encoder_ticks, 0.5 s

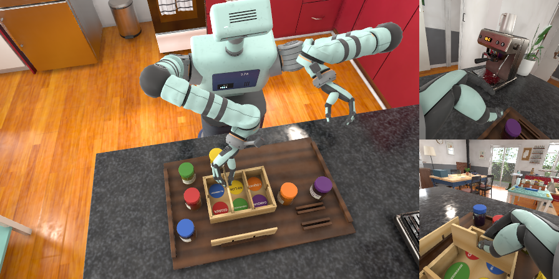R joints 140 43 -108 104 -144 117 -43, 596 -98 114, 66 6 -75, 18 -98 7, 0, tips 14 32 104, 16 44 105, 4 43 105. L joints 136 88 -81 136 -157 122 -61, 506 231 244, 79 -29 -54, -35 -94 0, 27, tips 13 -20 104, 18 -59 105, 3 -59 105. Torso joints 142. Base. Camera 928 -144 856, -56 1 -83, 10 99 -5
3637,2534,816,3232,411,3375,1560,0,14,32,104,16,44,105,4,43,105,3595,3049,1124,3593,267,3435,1351,27,13,-20,104,18,-59,105,3,-59,105,142,0,0,2048

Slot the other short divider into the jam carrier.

3626,2530,813,3237,404,3371,1574,0,15,49,97,17,34,100,4,36,102,3594,3049,1124,3593,267,3435,1352,27,13,-19,104,18,-60,105,4,-59,105,142,0,0,2048
